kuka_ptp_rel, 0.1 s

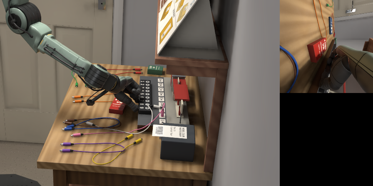R joints 32 14 55 63 -63 -160, 619 -125 32, 73 -8 -67, 12 99 0, 22, tips 22 28 129, 22 85 131, 8 53 90, -13 48 80. Torso joints 829. Camera 403 -1720 866, 12 89 -44, 99 -11 5

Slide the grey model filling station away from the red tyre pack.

PTP_REL {A1 0.02, A2 -0.03, A3 0.06, A4 0.00, A5 -0.03, A6 0.01}
GRIP(24.8)
